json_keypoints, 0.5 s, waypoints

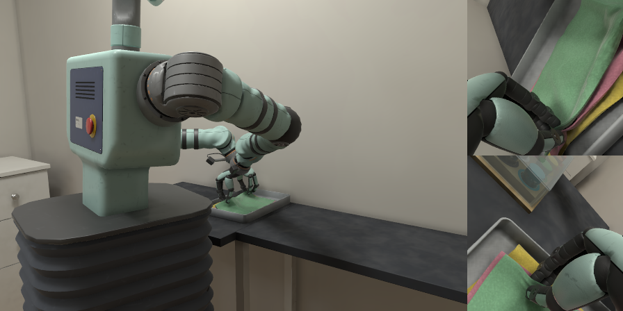R 400 183 38, 0 0 -100, -21 98 0, 2, tips 13 31 104, 17 45 105, 4 46 105. L 527 236 35, 19 12 -97, -32 94 6, 3, tips 13 -31 104, 17 -45 105, 4 -48 105. Base. Camera -342 -931 429, 56 81 -18, 82 -57 -2
{"right": {"points": [399.8, 182.6, 158.4, 401.8, 172.2, 38.4, 397.2, 193.9, 38.5], "thumb": [12.7, 30.7, 103.9], "index": [16.8, 44.7, 104.6], "middle": [4.1, 46.1, 104.8]}, "left": {"points": [504.5, 220.9, 151.7, 523.1, 246.5, 35.4, 530.5, 224.8, 34.1], "thumb": [12.6, -30.6, 104.0], "index": [16.9, -45.0, 105.3], "middle": [3.5, -47.6, 104.6]}, "base": [0.0, 0.0, 0.000]}

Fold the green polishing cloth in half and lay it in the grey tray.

{"right": {"points": [398.2, 188.9, 155.5, 401.9, 171.0, 35.4, 394.0, 207.8, 35.6], "thumb": [12.3, 24.5, 104.2], "index": [17.7, 54.5, 105.0], "middle": [3.5, 54.8, 105.4]}, "left": {"points": [503.4, 222.1, 154.3, 519.8, 254.4, 38.4, 531.8, 219.2, 36.3], "thumb": [12.4, -23.9, 104.8], "index": [18.0, -55.0, 105.3], "middle": [3.5, -53.6, 105.6]}}
